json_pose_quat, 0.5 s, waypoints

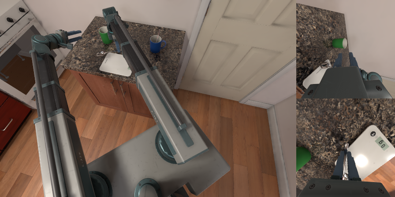R 760 -231 59, 0 1 -100, -99 15 1, 10. L 835 -42 197, 54 -73 -42, 26 -33 91, 22. Camera 18 -33 740, 40 -24 -88, -50 -86 0
{"right": {"position": [0.760, -0.231, 0.059], "rotation": [0.000, 0.651, -0.759, -0.003], "gripper": 0.010}, "left": {"position": [0.835, -0.042, 0.197], "rotation": [0.513, 0.799, 0.267, 0.165], "gripper": 0.022}}

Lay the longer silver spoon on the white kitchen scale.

{"right": {"position": [0.696, -0.235, 0.059], "rotation": [0.001, 0.702, -0.712, -0.003], "gripper": 0.000}, "left": {"rotation": [0.514, 0.798, 0.266, 0.166]}}
